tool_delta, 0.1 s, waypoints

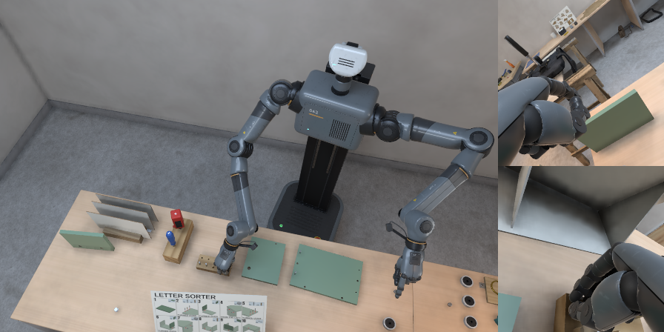R -94 1590 541, 0 100 0, -58 1 -81, 0, tips 17 39 123, 24 54 124, 6 53 124, -13 42 58. L 521 1296 407, -2 99 -14, 16 14 98, 0, tips 36 -77 95, 30 -110 121, 6 -40 65, -13 -38 59. Base. Camera 1638, 0 83 56, 100 0 0

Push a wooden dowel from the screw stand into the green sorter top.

R499500481500500500501t501506498i500497499m500498499r500500500 L500500500500500501500 B500500500
